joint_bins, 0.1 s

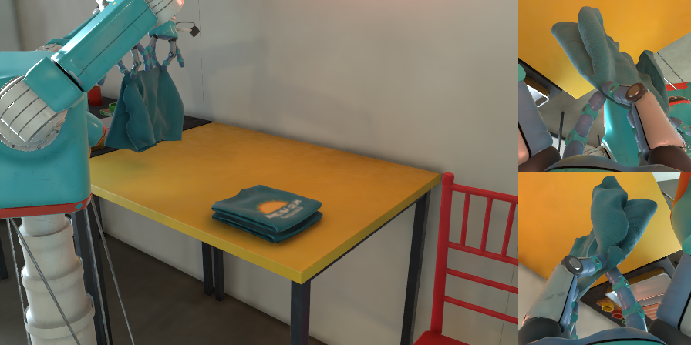R joints 131 16 -67 93 -64 85 161, 249 127 302, 15 11 -98, -61 79 0, 2, tips 0 -6 123, 97 0 107, 0 9 122, -56 0 124. L joints 102 77 -63 114 -49 100 21, 341 238 302, -15 -15 -98, 70 -72 0, 1, tips 0 6 123, 94 0 109, 0 -8 121, -48 0 123. Torso joints 372. Base. Camera 172 -1244 534, 27 89 -36, 95 -30 -1

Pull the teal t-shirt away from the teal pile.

130 126 128 127 129 128 131 0 128 128 128 128 128 128 128 128 128 128 128 128 128 130 129 130 129 128 127 0 128 128 128 128 128 128 128 128 128 128 128 128 128 128 128 128
